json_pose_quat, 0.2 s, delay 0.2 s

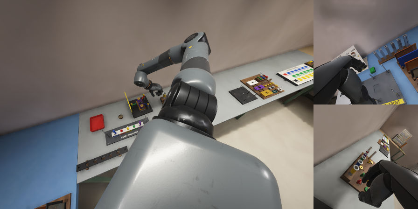R 317 -566 179, -2 1 -100, -67 -74 1, 22, tips 17 27 123, 25 66 124, 6 66 124, -13 40 67. L 328 402 348, 0 1 -100, -51 -86 -1, 96, tips 17 13 122, 29 -106 123, 6 -107 125, -18 -107 121. Base. Head -65 54. Camera 81 -67 799, 25 -54 -81, -91 -42 0
{"right": {"position": [0.317, -0.566, 0.179], "rotation": [0.000, 0.934, -0.358, -0.011], "gripper": 0.022, "thumb": [0.017, 0.027, 0.123], "index": [0.025, 0.066, 0.124], "middle": [0.006, 0.066, 0.124], "ring": [-0.013, 0.040, 0.067]}, "left": {"position": [0.328, 0.402, 0.348], "rotation": [0.005, -0.965, 0.264, 0.000], "gripper": 0.096, "thumb": [0.017, 0.013, 0.122], "index": [0.029, -0.106, 0.123], "middle": [0.006, -0.107, 0.125], "ring": [-0.018, -0.107, 0.121]}, "base": [0.000, 0.000, 0.000], "head": [-1.140, 0.938]}

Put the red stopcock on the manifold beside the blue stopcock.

{"right": {"position": [0.239, -0.619, 0.151], "rotation": [0.002, 0.930, -0.368, -0.009], "thumb": [0.016, 0.027, 0.123], "middle": [0.006, 0.067, 0.124]}, "left": {"position": [0.329, 0.402, 0.347]}}
